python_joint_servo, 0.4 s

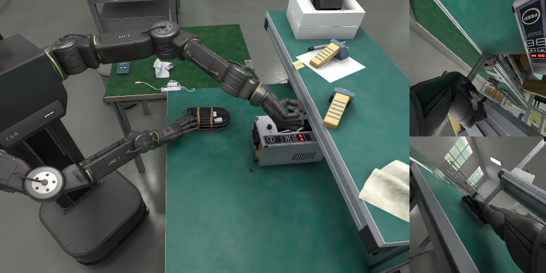R joints 55 -19 -94 64 30 -19 29, 368 372 -8, 10 47 -87, 19 85 49, 25, tips 47 87 63, 23 122 80, 4 129 83, -15 122 82, -33 104 71. L joints 99 53 -100 64 44 -26 -55, 755 474 285, 72 69 -1, -62 65 43, 6, tips 15 -26 90, 15 -53 92, 5 -36 62, -8 -34 56, -18 -33 50. Torso joints 606. Camera 875 -66 785, -42 48 -77, 76 65 -2
right.servo_j([0.957, -0.331, -1.642, 1.119, 0.528, -0.329, 0.502])
right.gripper.move(0.025)
right.move_thumb(0.047, 0.087, 0.063)
right.move_index(0.023, 0.122, 0.080)
right.move_middle(0.004, 0.129, 0.083)
right.move_ring(-0.015, 0.122, 0.082)
right.move_little(-0.033, 0.104, 0.071)
left.servo_j([1.724, 0.919, -1.744, 1.120, 0.762, -0.445, -0.965])
left.gripper.move(0.006)
left.move_thumb(0.015, -0.026, 0.090)
left.move_index(0.015, -0.053, 0.092)
left.move_middle(0.005, -0.036, 0.062)
left.move_ring(-0.008, -0.034, 0.056)
left.move_little(-0.018, -0.033, 0.050)
torso.move(0.606)

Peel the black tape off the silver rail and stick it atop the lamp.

right.servo_j([0.957, -0.334, -1.646, 1.115, 0.532, -0.332, 0.502])
right.gripper.move(0.024)
right.move_index(0.022, 0.120, 0.082)
right.move_middle(0.004, 0.128, 0.085)
left.servo_j([1.725, 0.887, -1.760, 1.044, 0.828, -0.403, -1.020])
left.move_little(-0.018, -0.032, 0.050)
